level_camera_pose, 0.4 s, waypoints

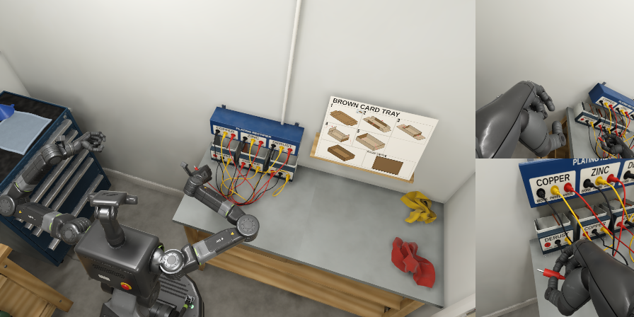R -214 1452 988, -41 74 53, 80 1 61, 2, tips 19 34 106, 19 57 107, 6 45 62, -10 42 56, -22 42 50. L -606 1230 986, 91 42 2, 2 0 -100, 10, tips 18 -29 107, 18 -64 108, 6 -43 74, -10 -41 65, -22 -39 59. Base. Camera 1602, -1 81 59, 100 1 0
R447863497459574553580501561002t500500500i500500500m500500500r500500500l500500500 L348808496591542502502500400010t500500500i500500500m500500500r500500500l500500500 B500500500

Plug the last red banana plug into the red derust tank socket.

R444869496475578557595508531000t501508497i501492496m500499500 L348808496590543502502500400010l500501500
